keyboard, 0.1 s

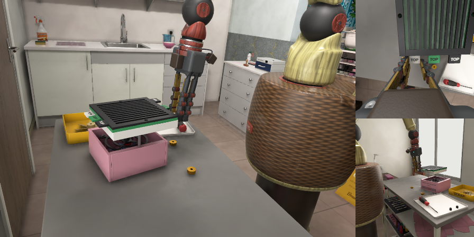R 18 256 683, -12 99 -7, -57 -1 82, 30. Camera 434, 3 37 93, 100 -7 0

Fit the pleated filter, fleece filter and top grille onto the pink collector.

> a6 w8 x8
